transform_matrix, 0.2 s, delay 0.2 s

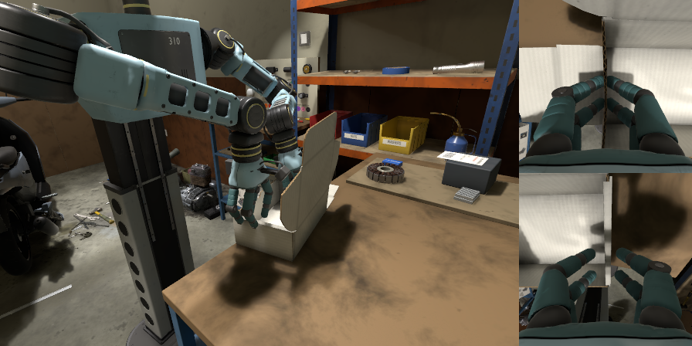R 403 -45 937, 0 1 -100, 10 -99 -1, 27, tips 18 -21 131, 19 22 131, -19 21 131, -19 -22 131. L 404 180 889, 30 3 -95, 12 -99 0, 0, tips 17 6 131, 19 -7 129, -19 -7 129, -19 7 129. Base. Camera 742 -449 1257, -56 73 -39, 80 59 -6
right matrix: 0.995 0.103 0.003 0.403 0.103 -0.995 0.014 -0.045 0.005 -0.014 -1.000 0.937; gripper: 0.027; thumb: 0.018 -0.021 0.131; index: 0.019 0.022 0.131; middle: -0.019 0.021 0.131; ring: -0.019 -0.022 0.131
left matrix: 0.946 0.121 0.300 0.404 0.116 -0.993 0.034 0.180 0.302 0.003 -0.953 0.889; gripper: 0.000; thumb: 0.017 0.006 0.131; index: 0.019 -0.007 0.129; middle: -0.019 -0.007 0.129; ring: -0.019 0.007 0.129
base: 0.000 0.000 0.000

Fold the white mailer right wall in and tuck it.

right matrix: 0.995 0.103 0.001 0.403 0.103 -0.995 0.007 -0.047 0.002 -0.006 -1.000 0.946; gripper: 0.013; thumb: 0.018 -0.013 0.131; index: 0.019 0.016 0.131; middle: -0.019 0.013 0.131; ring: -0.019 -0.014 0.131
left matrix: 0.946 0.119 0.301 0.404 0.114 -0.993 0.035 0.179 0.303 0.001 -0.953 0.887; thumb: 0.017 -0.003 0.127; index: 0.019 0.007 0.122; middle: -0.019 0.011 0.119; ring: -0.019 -0.011 0.119
